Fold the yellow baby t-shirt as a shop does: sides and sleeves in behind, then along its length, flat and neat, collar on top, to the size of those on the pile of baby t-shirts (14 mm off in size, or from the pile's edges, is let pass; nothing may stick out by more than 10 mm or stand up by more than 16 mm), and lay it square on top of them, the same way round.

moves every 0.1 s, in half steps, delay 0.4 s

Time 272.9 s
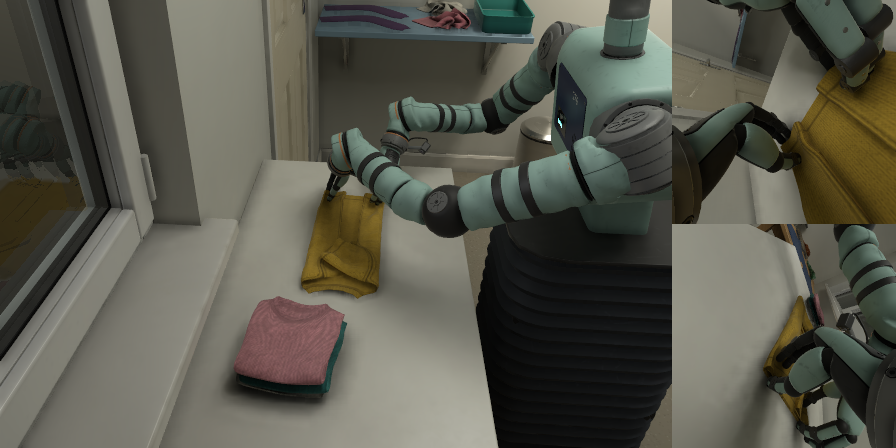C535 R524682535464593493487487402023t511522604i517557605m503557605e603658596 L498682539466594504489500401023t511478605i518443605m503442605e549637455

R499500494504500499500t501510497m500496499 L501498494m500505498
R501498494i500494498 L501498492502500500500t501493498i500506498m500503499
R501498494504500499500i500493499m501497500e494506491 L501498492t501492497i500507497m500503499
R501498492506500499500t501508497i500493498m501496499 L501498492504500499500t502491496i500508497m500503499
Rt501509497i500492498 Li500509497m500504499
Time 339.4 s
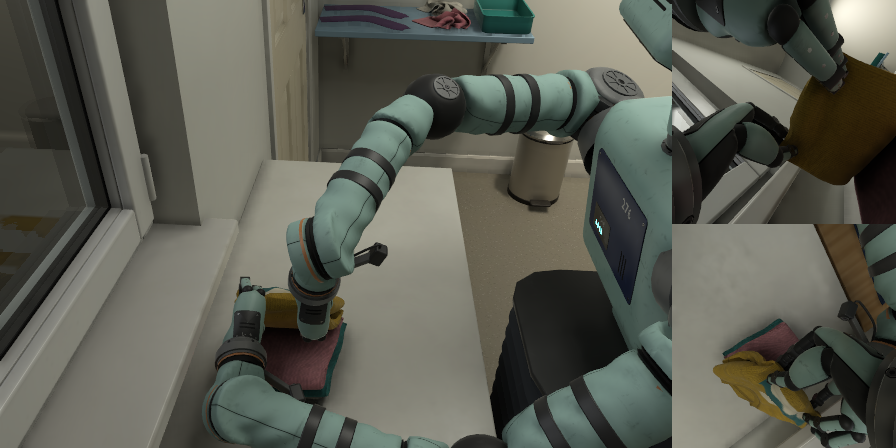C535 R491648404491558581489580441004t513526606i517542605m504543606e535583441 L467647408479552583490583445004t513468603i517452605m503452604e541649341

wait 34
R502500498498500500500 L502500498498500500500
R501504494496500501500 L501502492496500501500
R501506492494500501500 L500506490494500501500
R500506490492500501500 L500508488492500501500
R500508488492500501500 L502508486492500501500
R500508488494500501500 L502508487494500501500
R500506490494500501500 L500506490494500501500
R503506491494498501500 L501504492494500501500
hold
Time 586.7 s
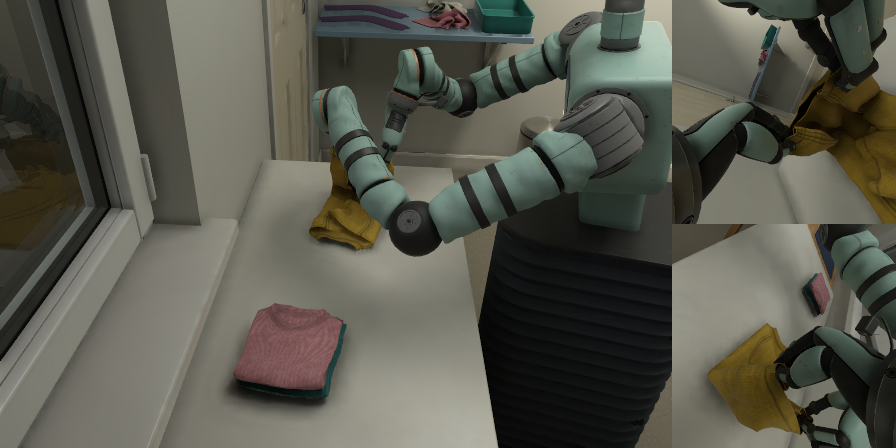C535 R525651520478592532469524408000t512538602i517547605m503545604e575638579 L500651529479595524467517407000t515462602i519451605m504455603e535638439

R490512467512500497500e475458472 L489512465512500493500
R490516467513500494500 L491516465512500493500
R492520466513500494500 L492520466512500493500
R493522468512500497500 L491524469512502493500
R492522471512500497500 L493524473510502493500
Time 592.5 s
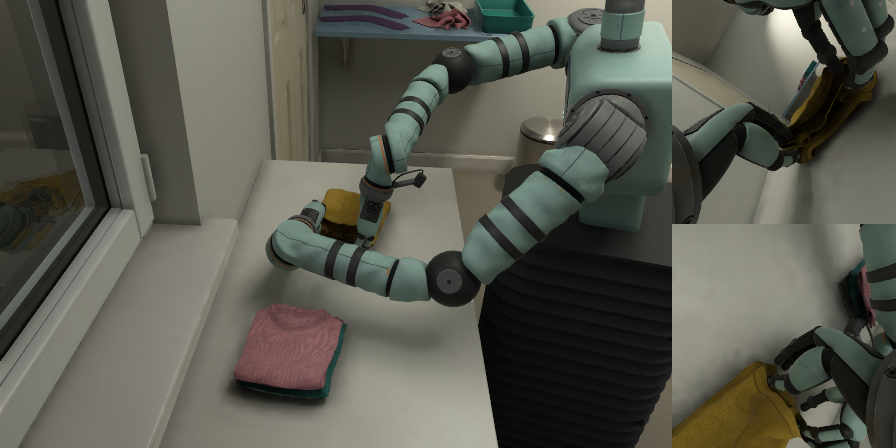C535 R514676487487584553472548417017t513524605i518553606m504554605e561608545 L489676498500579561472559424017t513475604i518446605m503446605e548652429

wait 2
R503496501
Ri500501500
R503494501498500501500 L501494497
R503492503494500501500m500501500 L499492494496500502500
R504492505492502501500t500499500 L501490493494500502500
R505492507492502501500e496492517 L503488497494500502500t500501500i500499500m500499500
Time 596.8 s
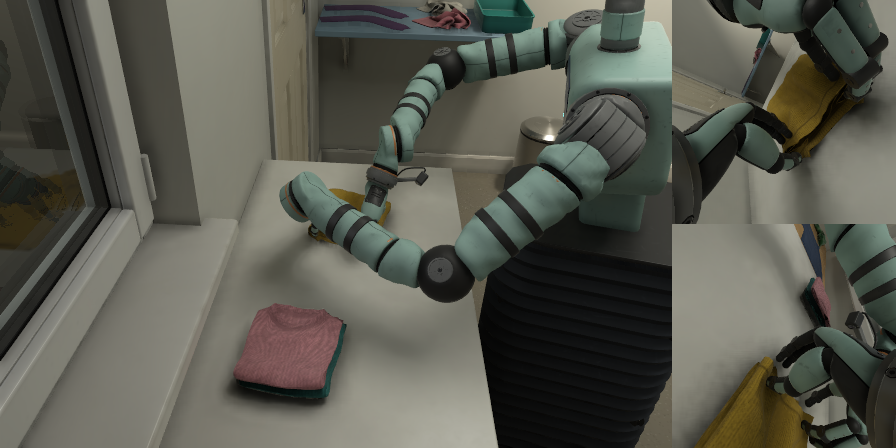C535 R514678491476597511468503405023t513522604i518558605m503558605e563617572 L491678500487596524467519407023t513478604i518444605m503442605e544647425

R504496505t500502500i500496500m500495500 L503496503507500497500t500498500i500503500m500504500
R503496507498500501500t500503500i500495500m500495500 L503496503510500498500t500498500i500503500
R503494507i500494500m500495500 L504496505512500497500t499499501i500502501m500504500
Rt500503500i500495500m500495500 Li500503500m500505500
Rt500503500i500494500m500495500 Lt500497500i500504500
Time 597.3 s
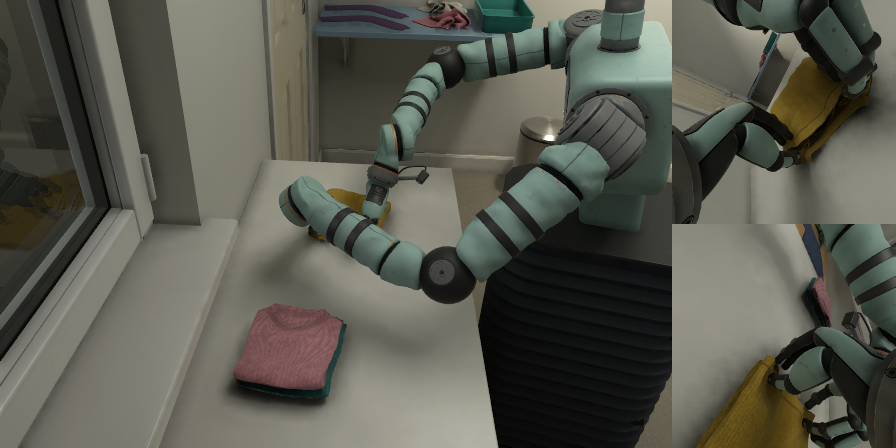C535 R515678492477597512468504405016t513526604i518553606m503554605e563617573 L491677501489595530467526409012t513472603i518449604m503446605e545648426

Ri500494500m500495500 Lt500496500i500505500m500505500
Rt500503500i500494499m500495500 Lt500496500m500505500
Rt500503500i500493498m500495500 Lt500496500i500505500m500505500
Rt500503500m500495500 Lt500496500i500505499m500505500
Rt500504500m500495500 Lt500496500i500506499m500505500
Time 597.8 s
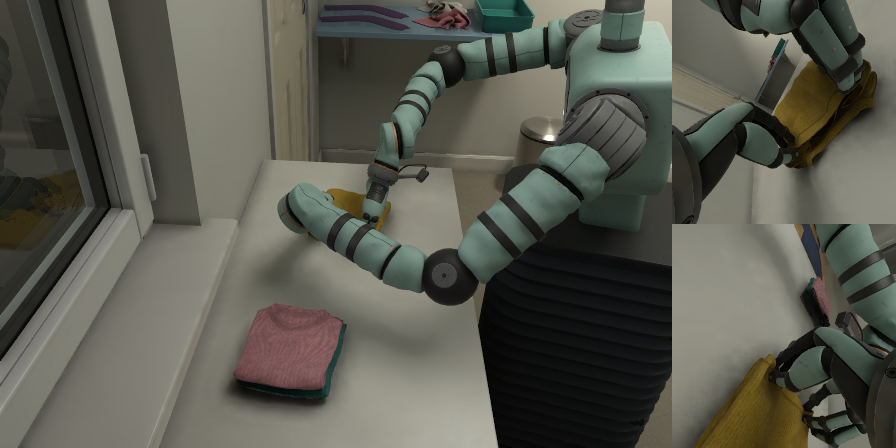C535 R515678493477597511468503405003t513530604i518545606m503546605e564617574 L492677501490593535468531410004t513470604i518454605m503453605e546649426

Rt500505500 Lt500495500m500505500
Rt500505500 Lt500494500
Rt500506500 Lt500493499
Rt500508499 Lt501492498m501504498
Rt501508498i499499500m500497499 Lt502486495i499508497m501506497
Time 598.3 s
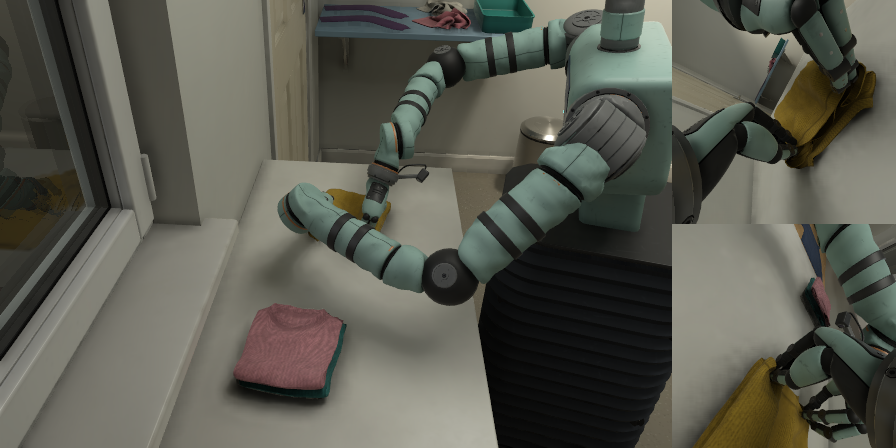C535 R515678493477597511468503405000t512532605i518540605m503539606e564617574 L492677501490593535468531410000t512467605i518459605m503459606e546649426

R504494500503502501500t502514494i499494497m501495497 L502494499502500499500t502480491i498512494m501508495
R504492498506502499500t503522491i498487494m501492495 L502490499504500498500t502479490i497513494m501508495
R501490497509500496500t503523491i498485493 L501490497506500498500t503480492i497514494
R501488497511500495500 L501490497506500498500
R502488495512500497500 L501490497507500497500t503485493
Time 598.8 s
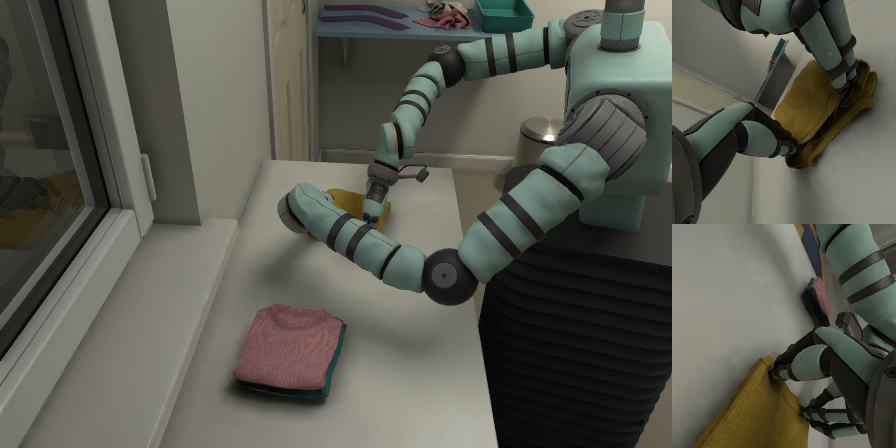C535 R515678493477597511468504405000t512535605i518542606m503539606e563617574 L492677501490593536468531411000t512463605i519458605m504461606e546649426

R501488493514500496500 L500490496508500499500
R499490494514500496500 L499490494508500499500
R499490494514500496500 L499490494506500498500
R501492493511500495500 L502492495506500498500
R501492493509500496500 L502492495506500498500
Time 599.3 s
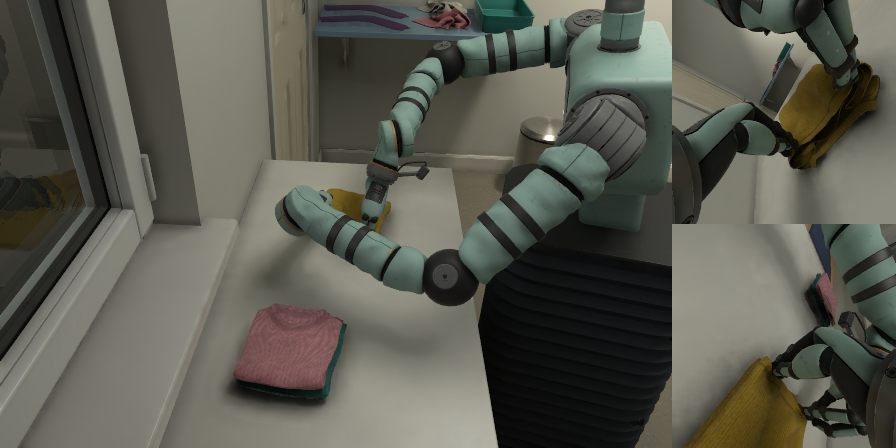C535 R515675492480595522468515406000t512538605i519542605m505538605e561612568 L491675500493591542468538413000t511457603i519461604m503463604e546649425

R500494496508500499500 L500492496506500498500
R501494497506500499500t500499500i499500500m499503500 L500494496t501506502i499497501m501495501
R502496499504500498500 Li500497501
Rt500498499m498503500 Lt500506501
Ri500499500 Li500499500
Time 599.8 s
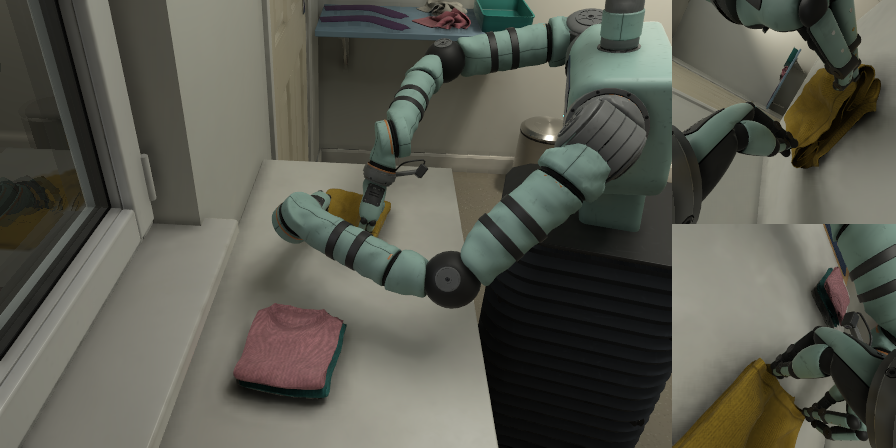C535 R514674490484593532469526409000t512538605i519542605m505538605e560609561 L491674499495588547470543415000t511457603i519461604m503463604e547649425

R503496501t500501499 Lt499505500
Rt500503499i500498499m500499500 Lt499503500i501501500m500499501
Rt501504499i500497499 Lt498502500
Ri500498500 Lt498503500m499499501
Rt501503499 Lt498504500i501500500m499498501
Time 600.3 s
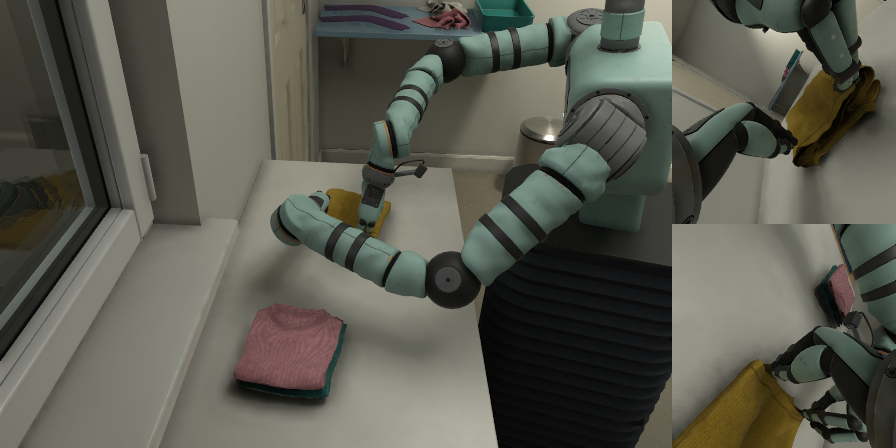C535 R514674490484593534469528409000t512535605i518543606m503542605e560608560 L491674498495588547470544415000t512458602i519458605m504460604e547649425

Ri500499500 Li500499500
Rt501504498 Lt498503500i500499500
Rt501504499 Li500499500
Rt500503499 Lt497502500
Li501498501
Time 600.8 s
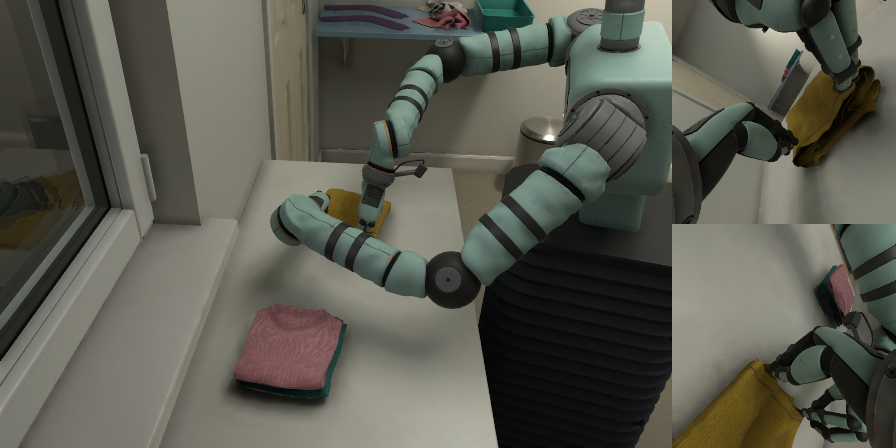C535 R514674490484593534469528409000t512535604i518542606m503541606e560608560 L491674498495588547470544415000t512459601i521459605m503461605e547649425

Lt497502500i502497501
Rt501503499
Lt497503500
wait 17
Lm500498501
hold
hold
hold
hold
hold
hold
Lt496503501
Ri500499500
Lt496503500
hold
hold
hold
Ri499498499
Rt500504499
hold
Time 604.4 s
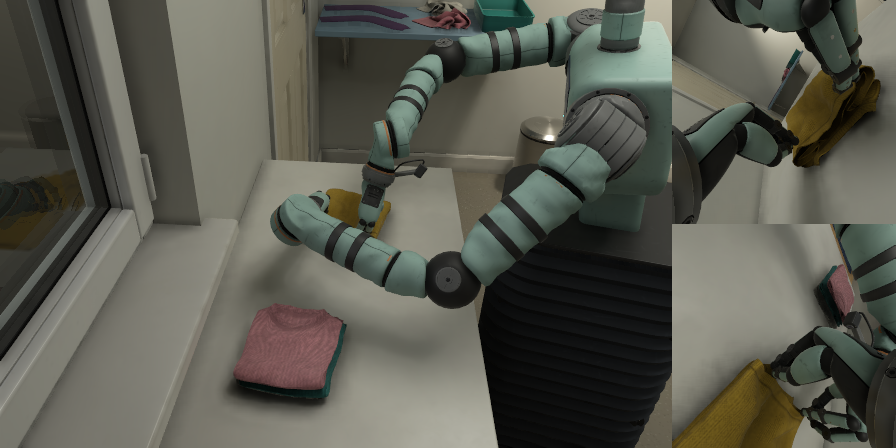C535 R514674490484593534469528409000t512536604i519542606m503541606e560608560 L491674498495588547470544415000t512461599i521459605m503461604e547649425

Ri500497499
Rt501504499i500497499
Lt496502501
Rt501503499i499498499
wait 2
R503496503494500501500t501502499i500499500m500500499 L502494506492500501500t496503501i501498501m499497501
R505494507487500501500t500500499i500499500m500501499 L503494507482500504500t496506501i501496501m499495501
R505494511484500503500t500493500i501506500m500508500 L504494509477500508500t496515502i501489503m499488502
R506496513481502502500t500496500i500503500m500504500 L507494510477502508500t496512502i501491502m500491502
R505498511483502501500t500492501i500508500m501508501 L506496508480502504500t498513501i499490501m500490500
R504500509485500500500t501497500i499503500m501502500 L503500507482500504500t501505501i498496500m501496500
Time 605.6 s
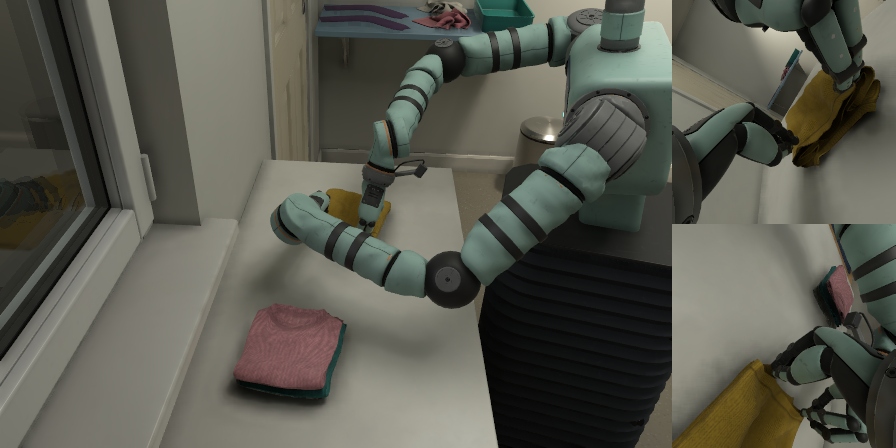C535 R514674490484594531469525408000t512536604i519544606m503542605e560609562 L491673499495590543469540414000t512460600i522458606m503461604e545648425

R505504507487500501500t501493501i499507500m500507500 L505502507485500505500t502508501i498493499m501492499
R502506506490500502500t501489500i499511500m500511500e506510515 L506506504488500503500t502508501i499492499m501491500
R503508503 L503508503t502506501i499493499
R503510501498500501500 L503510503i498496499
R503512501 L503510501t501501501
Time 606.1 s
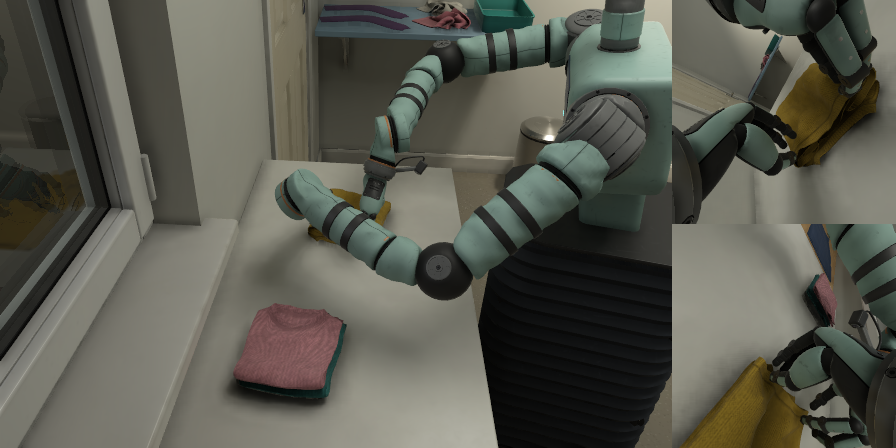C535 R515674492483597516468510406008t512529604i518549606m504549605e562614571 L491674500490596525467521408016t509476602i521446607m503448606e542645425

R503510501t500499500 L503510501
R503510501 L503510501t501500501i499500500
R503508501 L503508501e502510510
R503504501 L503504501t501499501i499501500
R503502501t500501500i500498500m500499500 L503502501t501498500i500503499m500502499
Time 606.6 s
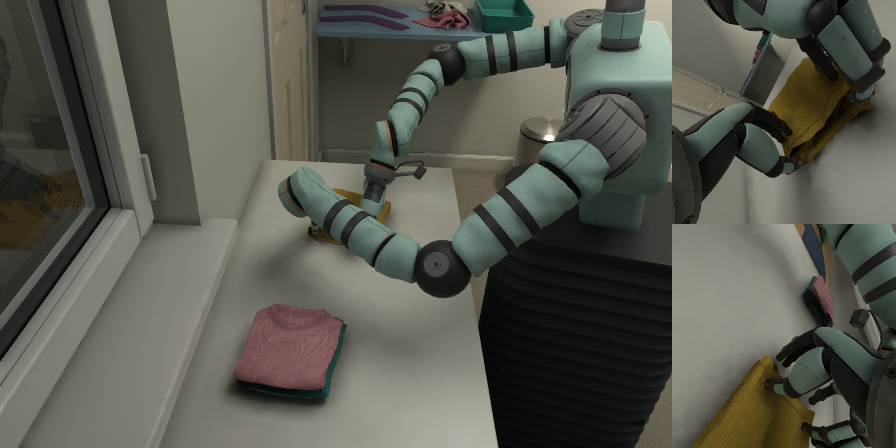C535 R515678492483598513468507405029t513518604i518560606m503560606e563616571 L491678501489597522467517407031t511482604i519439606m504440606e543645426

R503500503t500505499i500495499m500498499 Lt501497499i500505499
R504498505502500499500t500503500i500496500m500497500 L503498503504500498500t501492498i500507498m500504499
R504496505t500503500i500497500m500498500 L504496505506500498500t500499500i500501500m500501500
R504496505503500501500t501507499i500495499m500497500 L504496505506500499500t500496500i500501500
R504496505503500501500t500503500i500498500m500497500 L504496505506500499500t500502501i500499501m500501501
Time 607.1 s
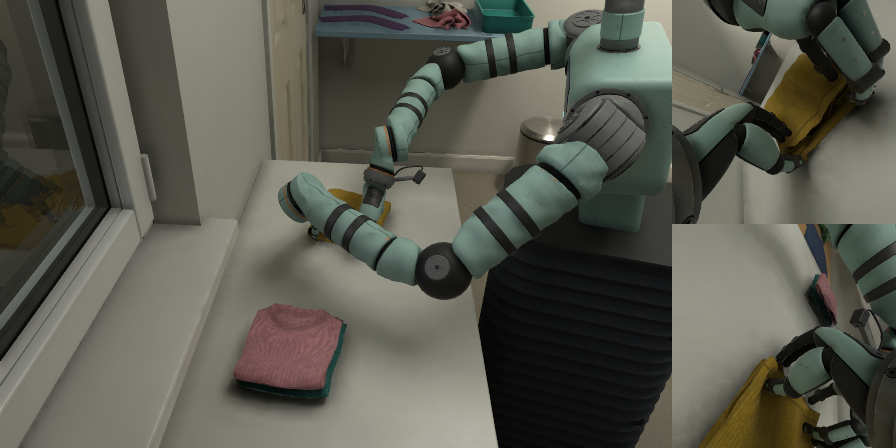C535 R515680492483598513468507405028t513519604i518559606m503560606e563617571 L491680501489597522467517407028t512481604i518441605m504441605e543647427

R504496505504500498500t500505499i500496499m500498499 L504496505506500498500t500498501i500503501m500504501
R504496505t501510497i500492498m500496498 L504496505506500498500t500497500i500504500
R504496505502500499500t501516495i500488496m500494498 L504496505508500499500t500496500i500505500m500505500
R505496507504500498500 L504496505514500496500t500496500i500506500m500506500
R505496507504500498500t501509497i499494498m500496499 L503496503515500494500t500496500i500505500m500506499
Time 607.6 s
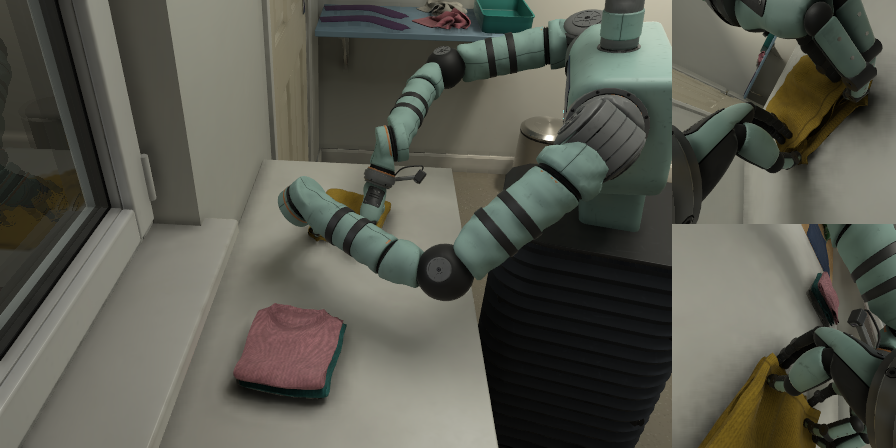C535 R515680494483597516468510406016t513525604i518553605m504555605e563616571 L492680502491596527467523408021t513478604i518444605m504444605e544648427

Rt501508497i499493498m500497499 L503496501509500496500t500496500i500506500m500506500
R503496503503500501500m500497500 Lt500496500i500506500m500506500
Rt501509497i500492498m500497500 Lt500496500i500506500m500505500
R503496501500500500500i500492497m500497500 Lt500496500i500507499m500506500
Rt501510497i500491497 Lt500495500i500507498m500506500
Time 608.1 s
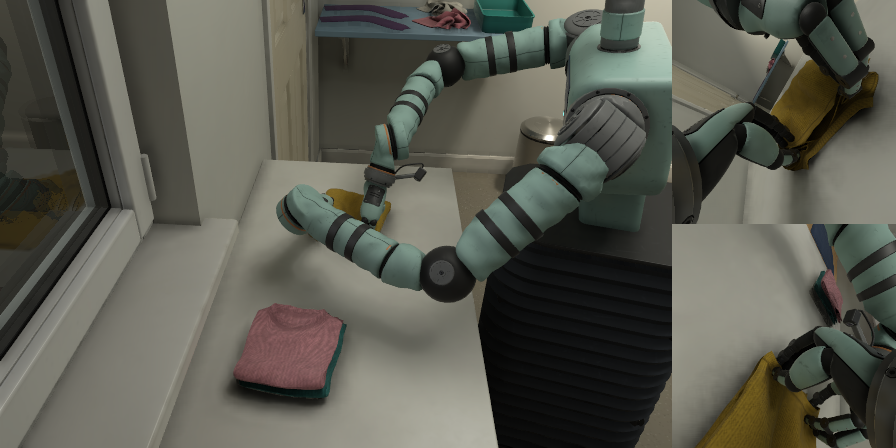C535 R516680495484597518468512406000t513535601i517546603m504549603e563615571 L492679503495593537468533411007t513472604i518452606m504452605e546650428

Rt502510496i499490496m500497499 Lm500506499
R503498501t502510496m500497499 L503498501t500496499i499503499m500502499
Ri499490496m500496499 Lt501487496i498508497m500505497
Lt502480493i498512495m501507496
Rt502511496 Lt502476491i498515493m501509496
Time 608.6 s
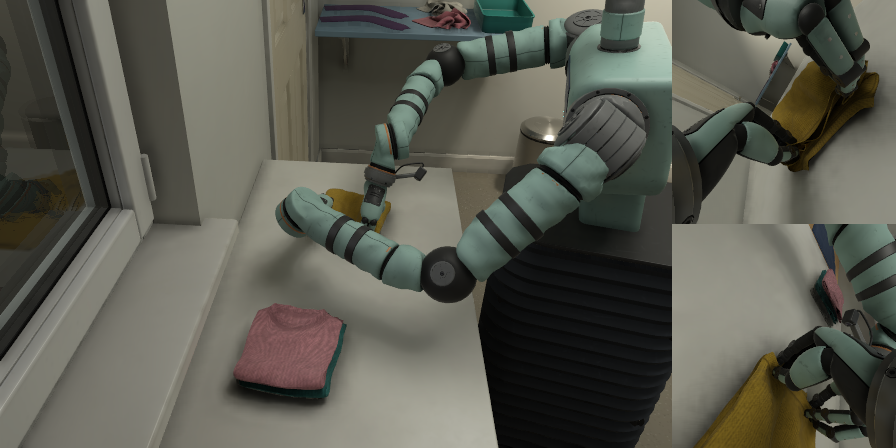C535 R516680495484597519468513406000t513536602i518545604m503546603e562615571 L492679503495593537468534411000t513470606i519458605m503459606e546650428

Ri499490496
Rt502512495
Ri498489496m501496499 Lm501508495
R503496501 L503496501t503477490
R502494499502500499500t502512495 L503494501502500499500
R502492499504500498500t503513495i500489495m500496498 L502490499
R501490497506500499500 L501488497504500498500
R501488497508500499500 L501488497504500500500
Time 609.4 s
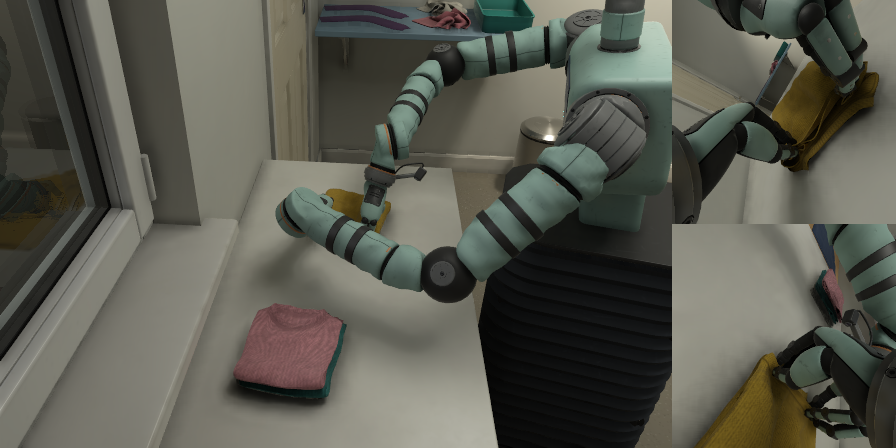C535 R516680495484597519468513406000t512536602i517544605m504545604e562615571 L492679503495593537468534411000t512469605i517458605m502461606e546650428

R503488497509500496500i500489495 L501488497506500499500
R502488495509500496500m500496498 L500488496506500498500
R501490493510500498500 L499488494506500498500
R499490494512500497500 L499488492508500499500
R500490491512500497500 L499490492508500499500
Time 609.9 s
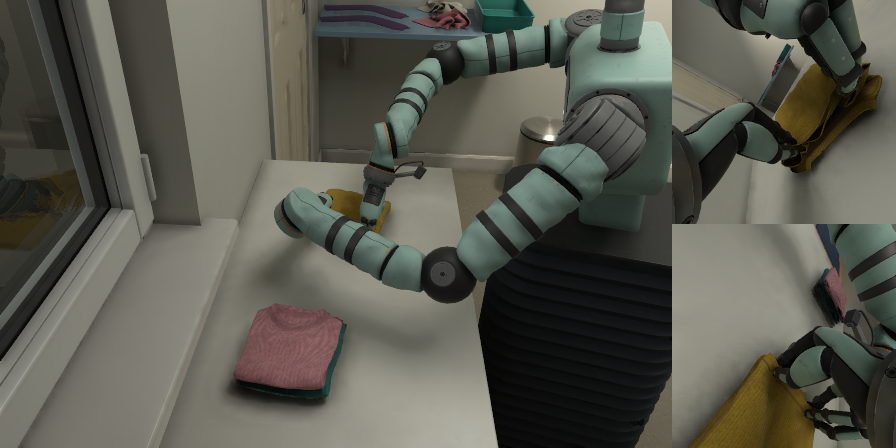C535 R516678494486596524469518407000t512537603i516544605m504545604e561612568 L492678502495592540469537412000t512469605i518458605m502461605e546650428

R500490489512500497500 L498490490507500497500
R497490488514500496500 L497492488509500496500
R497492488512500497500 L498492490509500496500
R500494489510500498500 L498494490507500497500
R500496489510500498500 L498498490506500499500
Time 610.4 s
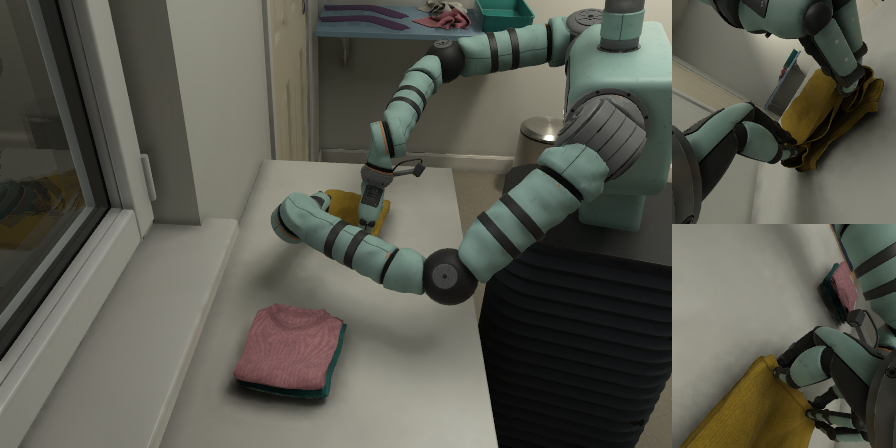C535 R515676492489594534469529409000t512537602i516543605m504545604e560609560 L491675500498589546470543415000t512469605i518458605m502461605e546650427

R500498489509500496500 L499498492506500499500
R500500491507500497500 L500500491506500498500
R500500491506500499500 L500500491506500498500
R501500493506500499500 L499500494504500498500
R501500493506500499500 L500500496502500499500
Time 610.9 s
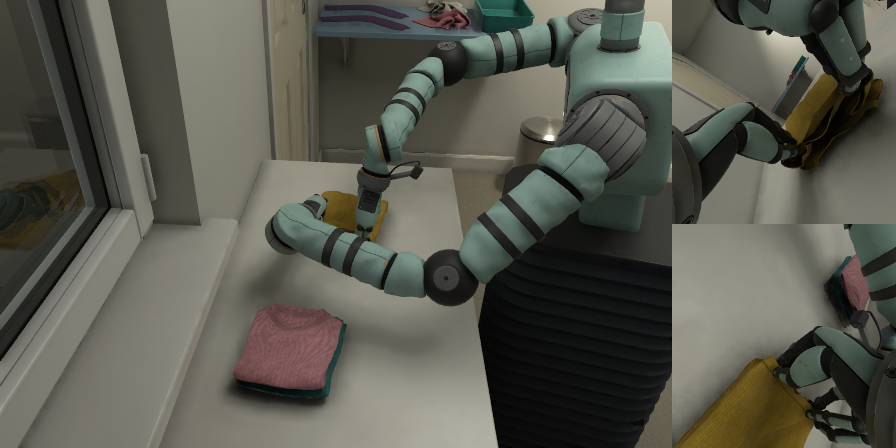C535 R514675489493589544471541413000t512537602i516543605m504545604e560608550 L490675497500585553471551419000t512469605i518458605m502461605e546650426

L501500497502500499500
R502498499 L502498499
hold
hold
R503492503 L503492501
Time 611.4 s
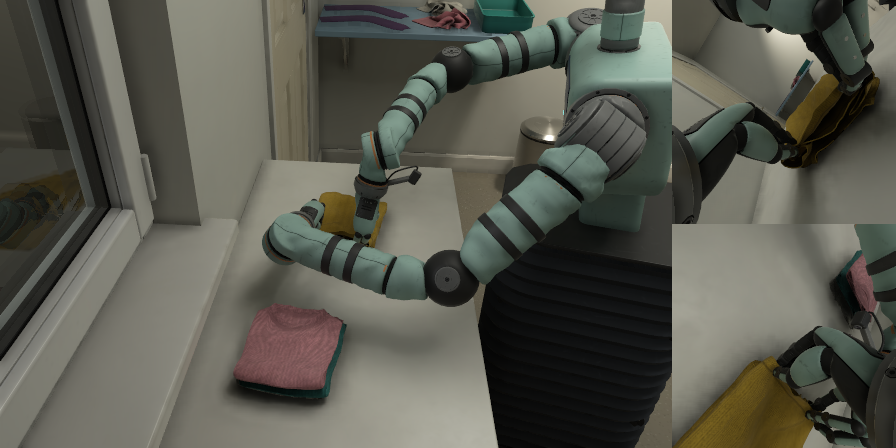C535 R513676487494587549472546416000t512537602i516543605m504545604e561608543 L489676495502583556472554421000t512469605i518458605m502461605e546650427

R504488505 L503488503498500501500
R506484504 L505484502
R506482504497498499500 L505482502496498502500
R504480505 L504482505
R505480507498500501500 L504480505498498501500
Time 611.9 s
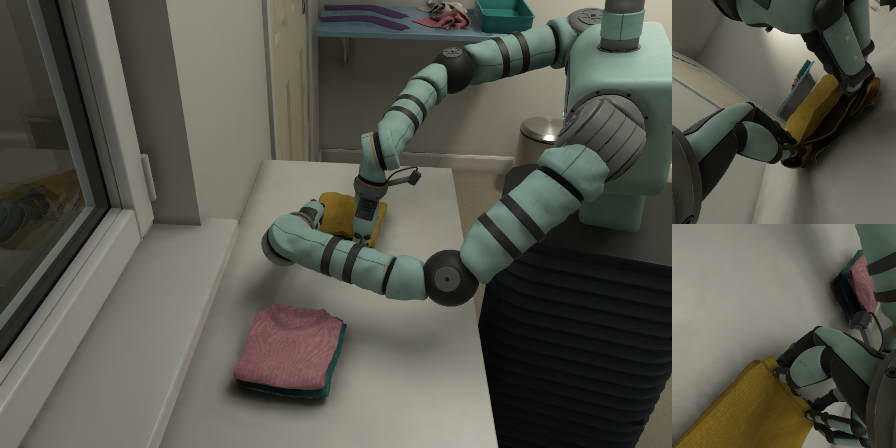C535 R513675487494587549471545416000t512537602i516543605m504545604e561608544 L489675495502583556472554421000t512469605i518458605m502461605e546650426

R505480507498500501500 L504478505496500502500
R507478506496498502500 L506478504496500502500
R505478507496498502500 L505476502496498502500
R505476507496498502500 L505476502
R507472506496500502500 L505474502496500502500
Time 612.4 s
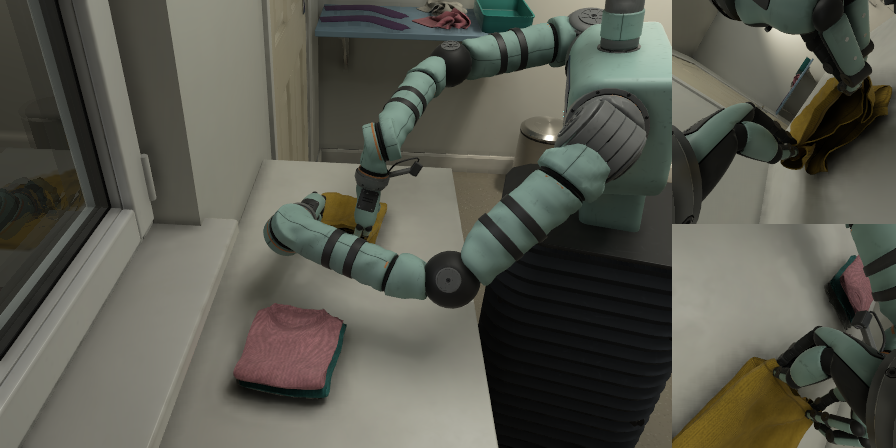C535 R514671488494588547472544415000t512537602i516543605m504545604e560605547 L490670496500585553472551419000t512469605i518458605m502461605e546649425

R507470506494500501500 L506472504496498502500
R505472507494498501500 L504470505496498502500
R506474504494498502500e497484514 L503472503496500502500
R505478502494500502500 L503478501496500502500
R505486502 L504484500498498501500
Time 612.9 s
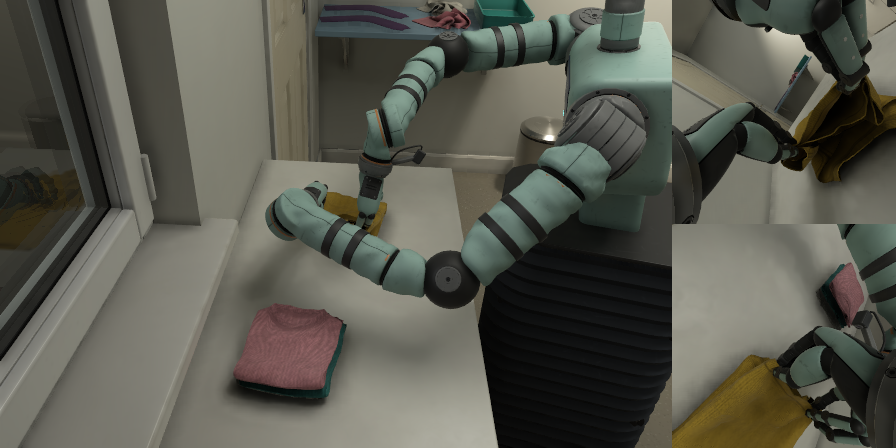C535 R515665489492590543473540412000t512537602i516543605m504545604e559602553 L490664496498586551473548417000t512469605i518458605m502461605e545647422

R503494501500498500500 L504494498
R500504496502498499500 L502504495
R500514491504498498500 L500512491502498499500
R500518489504498500500 L499518487504498498500
R502522488504498500500 L499522487504498500500
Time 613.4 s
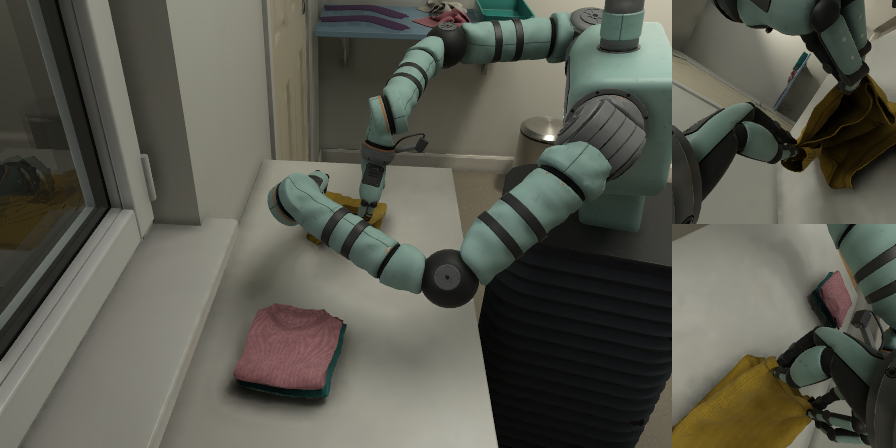C535 R515661489490591540473537411000t512537602i516543605m504545604e559599556 L491661496497588548473546415000t512469605i518458605m502461605e545645421

R502524488504500498500 L502524488504498500500
R500522491502500499500 L500522491504500498500
R501518493 L500518491504500498500
R502516495501498502500 L501516493504498498500
R502516495 L502518495504498498500
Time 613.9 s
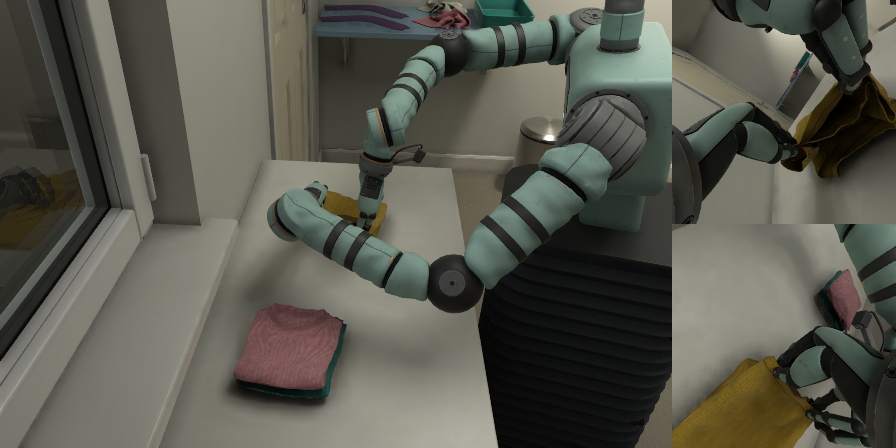C535 R515667486491590543475540412000t512537602i516543605m504545604e559603549 L490666493497586551475549417000t512469605i518458605m502461605e547648420

R501516497 L500516496504498500500
R501514497500498500500 L501514497504498500500
R503512497 L501512497504500498500
R504512498 L501512497504500498500
R503510501 L502510499
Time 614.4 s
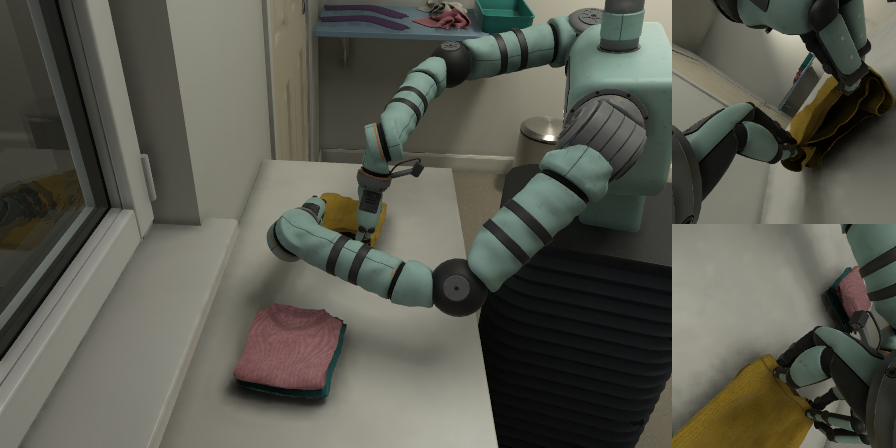C535 R514673484490589544476541412000t512537602i516543605m504545604e560606546 L489672491497583555476553419000t512469605i518458605m502461605e549650421

R502508499 L504508498502498499500
hold
R503498501 L503498501
hold
hold
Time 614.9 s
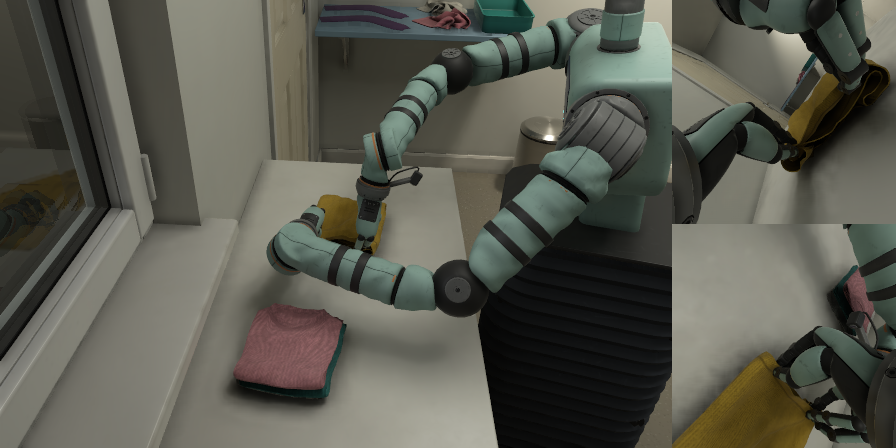C535 R514676484490589544477541412000t512537602i516543605m504545604e561609544 L489676490498582557478556420000t512469605i518458605m502461605e550652422

R503498501 L503500501
R503500501 L504502498503500501500
R501502502 L504504498504500500500
R500504500 L504504498504500498500
R500504500 L502502499504500498500
R503502501 L502502499t503478491m502507496
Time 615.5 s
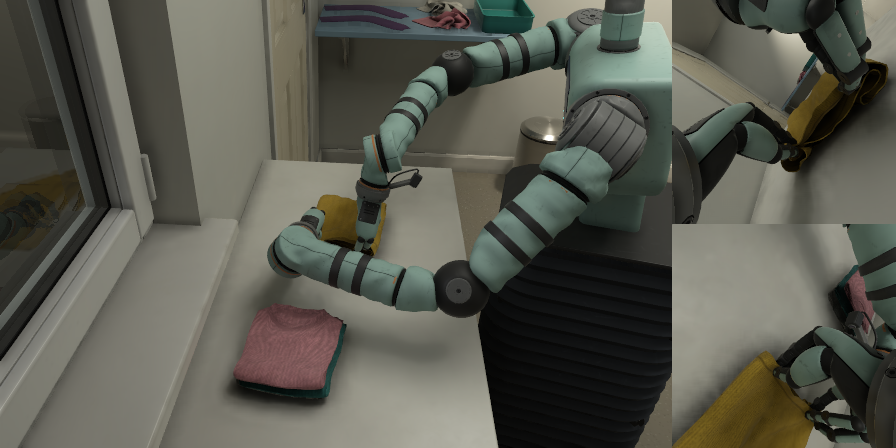C535 R514677484490589544476541412000t512537602i516543605m504545604e561610544 L489677490498581558478556420000t512469605i518458605m502461605e550652423

R505498507t502507497i501493497m500499499 L503496503t502484494i499510496m502503498
R505492511t502499500i501500499m500502500 L505492507t501490497i500504498m501499499
Rt501488502i501510501m500509501 L504492505t501502499i500491501m501491500
R504494505t501487502i501511501m500509501 L503492503t500508499i500485500m501487499
Rt501487502i501511501 Lt500509499i500485499m501485499
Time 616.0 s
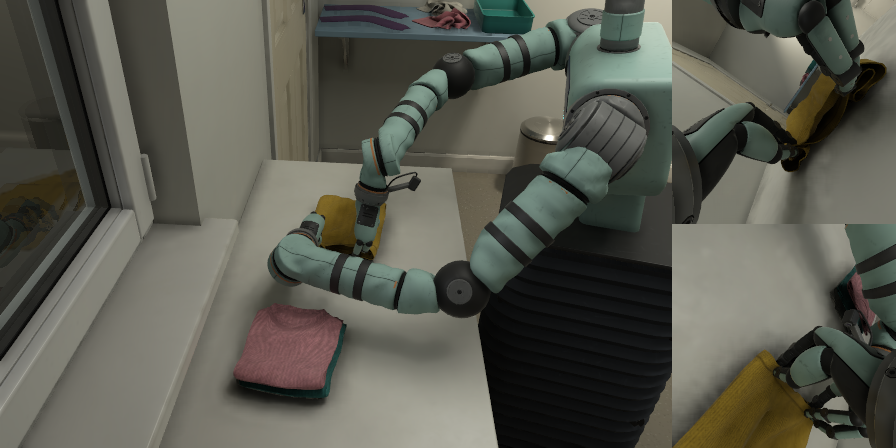C535 R514678484490589544476541412000t512537602i517543605m503545604e562610543 L489678490499580560478559422000t512469605i518458605m503460606e551653423

Rt500495501i500504500 Lt500507500i500493499m501491500
Lt500502501i500499500m500497501
Rt500501500i500499500 Li500502500
R503496501498498501500i500499500 Lt500499500i500502500
R502496499496498502500 L502496499
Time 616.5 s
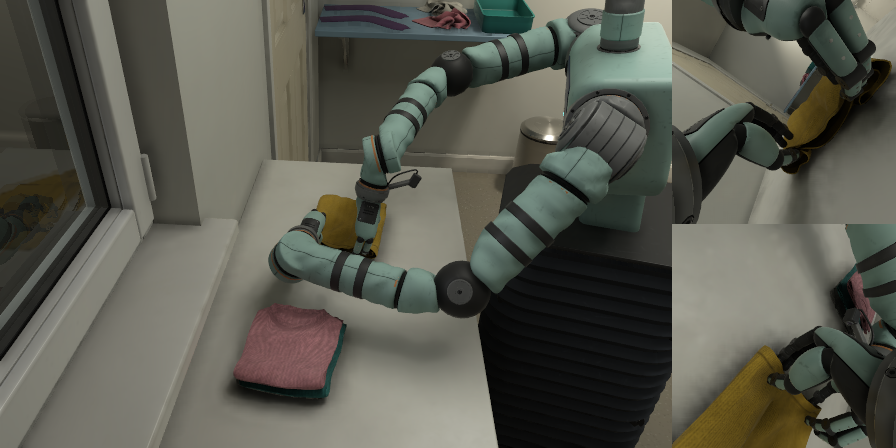C535 R514678485490589544476541412019t513523605i518555606m503554605e561610545 L490677491499580560478559422019t512476604i518443605m504445605e551653423

R502496499494500502500
L501496497
R501498497496500500500 L500498496
R499498494494500501500 L499496492
R500496491493500503500 L500496489
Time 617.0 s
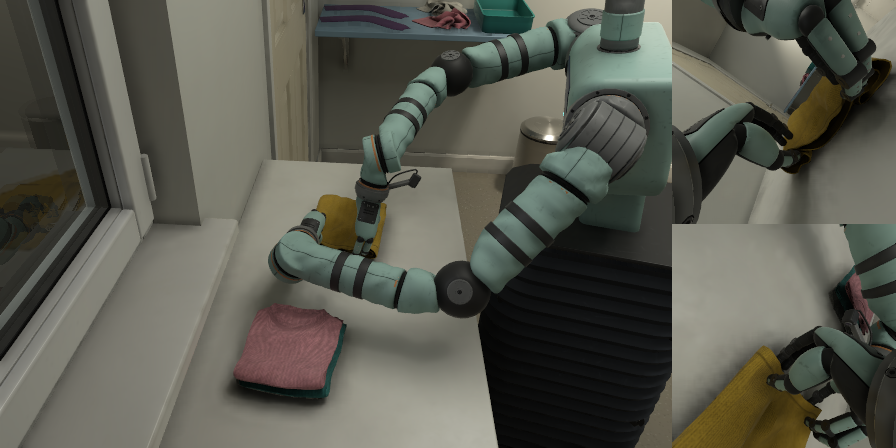C535 R513678484489590542477539411017t513524605i518554605m503554605e561610546 L490677490499580560478559422017t513475604i518446605m504445606e551653423

R500494489493500503500 L499494487
R498494490492500501500e502498495 L499494487
R498494490490500502500e500494496 L499494487
R499492487491500504500e501494497 L498492486
R500492489493500503500e498496496 L497492488
